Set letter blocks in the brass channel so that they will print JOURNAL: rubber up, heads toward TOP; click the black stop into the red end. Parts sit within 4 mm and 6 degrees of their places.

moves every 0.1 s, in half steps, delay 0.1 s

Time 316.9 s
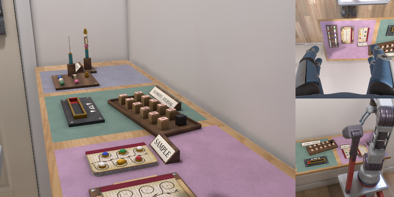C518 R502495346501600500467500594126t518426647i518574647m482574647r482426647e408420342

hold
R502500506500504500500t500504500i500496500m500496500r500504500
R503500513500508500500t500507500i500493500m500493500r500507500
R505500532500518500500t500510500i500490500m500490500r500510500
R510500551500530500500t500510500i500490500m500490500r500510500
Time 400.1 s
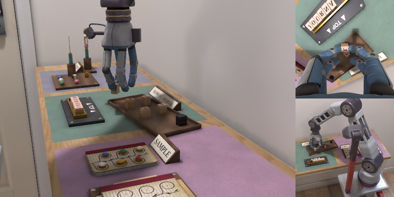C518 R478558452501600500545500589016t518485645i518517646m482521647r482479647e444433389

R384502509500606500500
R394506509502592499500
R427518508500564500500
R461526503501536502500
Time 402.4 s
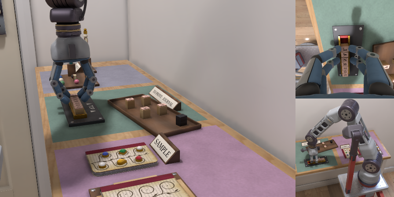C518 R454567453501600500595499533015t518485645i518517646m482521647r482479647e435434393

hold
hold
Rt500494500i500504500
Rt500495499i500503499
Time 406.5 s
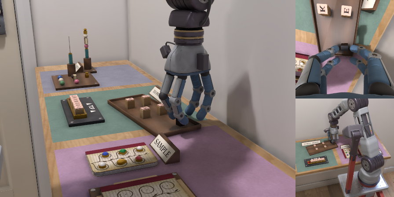C518 R522568419500600500583500556026t518479647i518521646m482521647r482479647e469438379

hold
hold
Rt500505500i500494499
Ri500493498
Ri500493498
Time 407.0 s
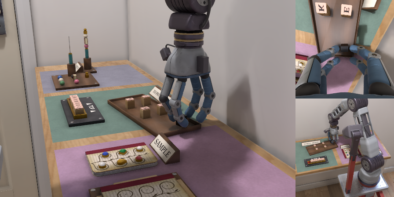C518 R522568419500600500583500556019t518482647i518517646m482521647r482479647e469438379

Ri500494498
Rt500502500i500493498
Rt500504499
Rt500506499
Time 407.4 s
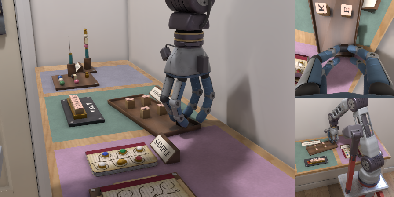C518 R522568419500600500583500556016t518482647i518514645m482521647r482479647e469438379

Rt500507498i500495498
Rt500508497
Rt500509496
hold
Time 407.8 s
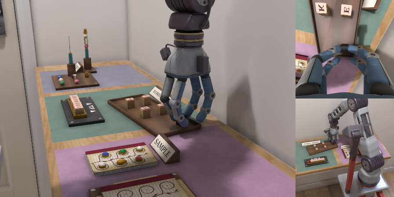C518 R522568419500600500583500556016t518484647i518516645m482521647r482479647e469438379

hold
R500488500
R498474501
R491458505500502500500
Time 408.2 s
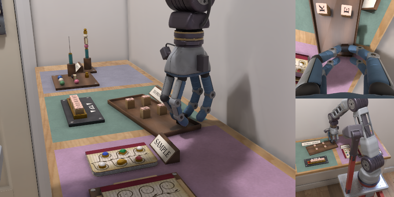C518 R522566419500600500583500556015t518485646i518517645m482521647r482479647e468437378

R479454512
R452462526500506500500
R423480542500508500500
R399494556500510500500
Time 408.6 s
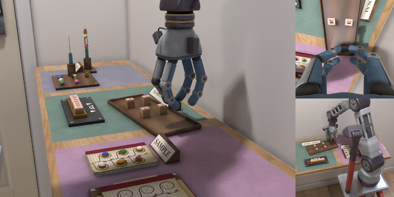C518 R513559424500600500585500553015t518485646i518517645m482521647r482479647e460433377

R388500562500512500500
R384500563500514500500
R384500563500514500500
R387500564501512502500
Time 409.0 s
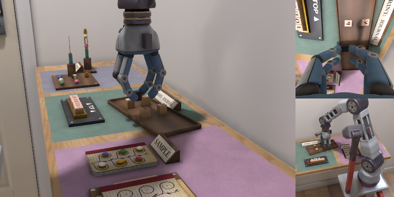C518 R490559437501600500589499545015t518485646i518517645m482521647r482479647e449431381

R385500565501512502500
R385500565501512502500
R387500564500512500500
R394502560500512500500
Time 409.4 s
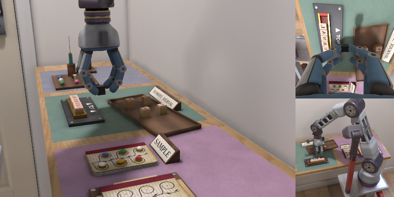C518 R467559450501600500593499538015t518485646i518517645m482521647r482479647e440431387

R406504553501510502500
R434514536501508502500
R462526520
R486528509
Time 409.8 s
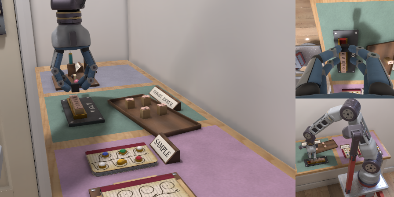C518 R453561458501600500595499532015t518485646i518517645m482521647r482479647e434433392

R495520504
hold
R502504499
R502500499
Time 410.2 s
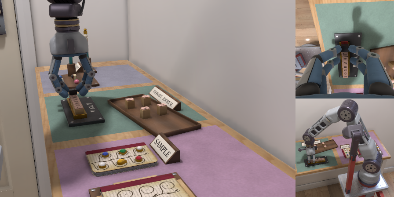C518 R452564458500600500595500533015t518485646i518517645m482521647r482479647e434434394

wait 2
R499500498
R497502497
hold
R500502497
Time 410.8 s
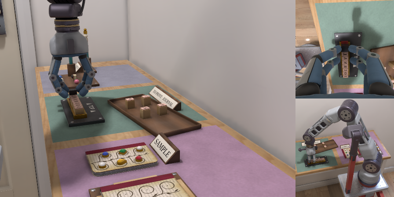C518 R452564458500600500595500533015t518485646i518517645m482521647r482479647e434434394

R500504497
hold
R500506500
R500508500
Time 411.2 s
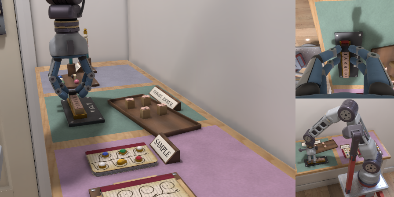C518 R452565457500600500595500533015t518485646i518517645m482521647r482479647e435434394

R500510500
R500510500
R500508500
hold
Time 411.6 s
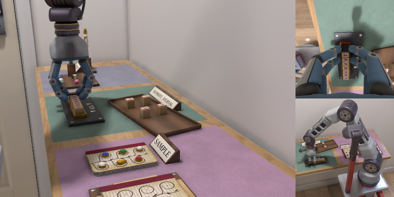C518 R452567457500600500595500533015t518485646i518517645m482521647r482479647e435435395

hold
Rt500494500i500503500
Rt500495499i500503499
hold
Rt500497500i500504500
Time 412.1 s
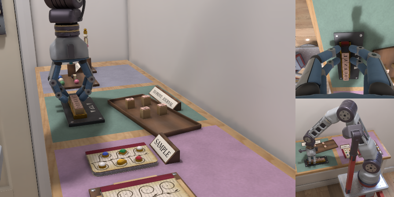C518 R452567457500600500595500533022t518481645i518519645m482521647r482479647e435435395

Rt500498501i500503501
Ri500501501
Ri500499501
Ri500499501
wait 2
